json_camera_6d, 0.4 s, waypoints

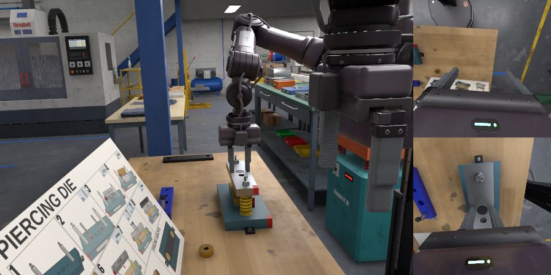R 94 86 899, 4 97 25, 100 -5 4, 33. L 159 42 352, 4 97 25, 2 25 -97, 110. Base. Camera 431, -4 -97 -25
{"right": {"position": [0.094, 0.086, 0.899], "rotation": [-0.054, -0.248, 0.967, 0.998, -0.054, 0.042], "gripper": 0.033}, "left": {"position": [0.159, 0.042, 0.352], "rotation": [0.999, -0.041, 0.009, 0.019, 0.254, -0.967], "gripper": 0.110}, "base": [0.000, 0.000, 0.000]}

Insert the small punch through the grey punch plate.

{"right": {"position": [0.068, 0.069, 0.888], "rotation": [-0.054, -0.248, 0.967, 0.998, -0.055, 0.042], "gripper": 0.034}, "left": {"position": [0.159, 0.042, 0.352], "rotation": [0.999, -0.041, 0.009, 0.019, 0.254, -0.967], "gripper": 0.110}, "base": [0.000, 0.000, 0.000]}
